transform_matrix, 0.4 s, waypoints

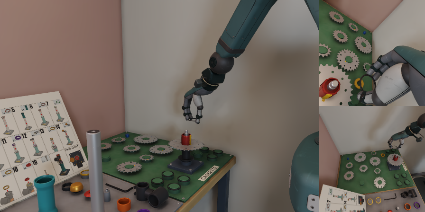R 528 -183 167, 2 -1 -100, 92 -39 2, 36, tips 15 22 125, 21 72 125, 4 73 125. Base. Camera 83 632 405, 58 -79 -20, -81 -59 -1
matrix: 0.391 0.920 0.016 0.528 0.920 -0.391 -0.007 -0.183 -0.001 0.017 -1.000 0.167; gripper: 0.036; thumb: 0.015 0.022 0.125; index: 0.021 0.072 0.125; middle: 0.004 0.073 0.125
base: 0.000 0.000 0.000

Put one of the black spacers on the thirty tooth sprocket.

matrix: 0.300 0.954 0.018 0.524 0.954 -0.300 -0.011 -0.131 -0.004 0.021 -1.000 0.158; gripper: 0.021; thumb: 0.016 0.028 0.124; index: 0.021 0.069 0.125; middle: 0.004 0.070 0.125
